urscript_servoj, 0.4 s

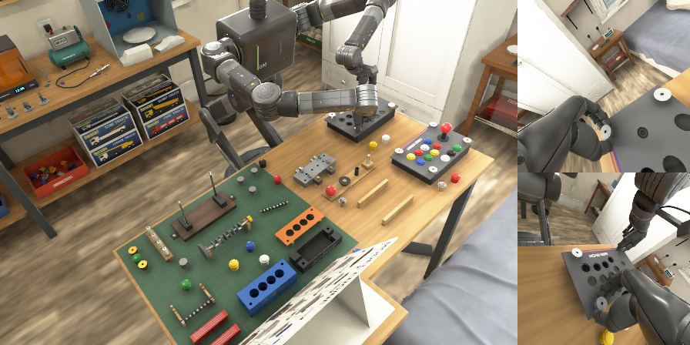R joints 93 8 -79 52 116 -89 -80, 542 23 864, 0 -1 -100, -57 82 0, 21, tips 15 29 125, 24 64 125, 6 65 125, -10 41 66, -21 39 60. L joints 123 31 -120 117 95 -103 168, 416 217 864, 0 0 -100, 1 -100 0, 20, tips 15 -27 124, 24 -63 126, 6 -62 126, -10 -40 66, -21 -39 60. Torso joints 193. Base. Camera 1192 -866 1735, -59 40 -70, 64 77 -10
servoj([1.6251, 0.1310, -1.3754, 0.9051, 2.0174, -1.5529, -1.4010]) # right
rq_move(200) # right
set_thumb([0.015, 0.029, 0.125]) # right
set_index([0.024, 0.064, 0.125]) # right
set_middle([0.006, 0.065, 0.125]) # right
set_ring([-0.010, 0.041, 0.066]) # right
set_little([-0.021, 0.039, 0.060]) # right
servoj([2.1465, 0.5497, -2.0940, 2.0376, 1.6547, -1.7976, 2.9384]) # left
rq_move(202) # left
set_thumb([0.015, -0.027, 0.124]) # left
set_index([0.024, -0.063, 0.126]) # left
set_middle([0.006, -0.062, 0.126]) # left
set_ring([-0.010, -0.040, 0.066]) # left
set_little([-0.021, -0.039, 0.060]) # left
set_torso([0.193])
set_base([0.000, 0.000, 0.0000])

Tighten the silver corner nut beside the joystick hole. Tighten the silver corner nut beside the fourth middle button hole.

servoj([1.6091, 0.2283, -1.3774, 1.0816, 1.9707, -1.3826, -1.1356]) # right
rq_move(247) # right
set_thumb([0.016, 0.041, 0.121]) # right
set_index([0.023, 0.060, 0.124]) # right
set_middle([0.006, 0.057, 0.123]) # right
set_ring([-0.010, 0.041, 0.063]) # right
set_little([-0.020, 0.039, 0.057]) # right
servoj([2.1664, 0.5852, -2.1060, 2.1374, 1.5198, -1.7547, 2.7802]) # left
rq_move(247) # left
set_thumb([0.016, -0.044, 0.121]) # left
set_index([0.023, -0.057, 0.124]) # left
set_middle([0.006, -0.059, 0.123]) # left
set_ring([-0.010, -0.040, 0.061]) # left
set_little([-0.020, -0.040, 0.056]) # left
set_base([0.000, 0.000, -0.0002])
